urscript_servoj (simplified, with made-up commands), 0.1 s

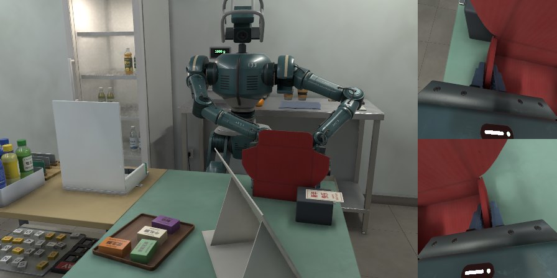R joints 67 -16 -106 58 33 -72 97, 524 136 26, 64 -6 -76, -7 -100 2, 16. L joints 53 65 -84 98 28 -35 60, 536 346 28, 67 -4 -74, -8 -100 -2, 16. Torso joints 430. Base. Camera 1801 267 559, -94 -23 -26, -24 97 -1
right: servoj([1.1704, -0.2787, -1.8421, 1.0071, 0.5714, -1.2620, 1.6901])
right: rq_move(219)
left: servoj([0.9225, 1.1295, -1.4722, 1.7084, 0.4949, -0.6091, 1.0454])
left: rq_move(219)
set_torso([0.430])
set_base([0.000, 0.000, 0.0000])

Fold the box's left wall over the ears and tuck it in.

right: servoj([1.1696, -0.2812, -1.8466, 1.0067, 0.5643, -1.2655, 1.6950])
right: rq_move(203)
left: servoj([0.9244, 1.1269, -1.4727, 1.7062, 0.4970, -0.6101, 1.0439])
left: rq_move(203)
